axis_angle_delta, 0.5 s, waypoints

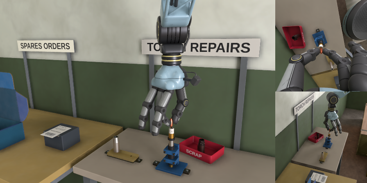R 701 195 180, 0 -1 -100, -100 -3 0, 6, tips 0 -16 175, 30 94 176, 0 14 178, -30 95 176. Camera 204 -315 456, 57 79 -25, 81 -59 -3

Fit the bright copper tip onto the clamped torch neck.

position: 0.0 0.0 -0.3; gripper: 0.0; thumb: 0.0 0.8 -0.3; index: 0.0 0.0 0.0; middle: 0.0 -1.3 -0.5; ring: 0.0 0.0 0.0
